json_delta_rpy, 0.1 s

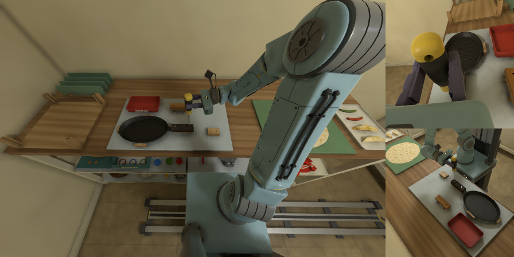R 396 207 223, -14 99 -6, 99 14 -2, 32. Camera 11 185 590, 55 1 -83, 1 -100 0

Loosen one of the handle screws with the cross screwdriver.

{"arm": {"position": {"x": -0.6, "y": 0.3, "z": 0.0}, "rotation": {"roll": -0.1, "pitch": -0.3, "yaw": 3.9}, "grip": 0.01}}
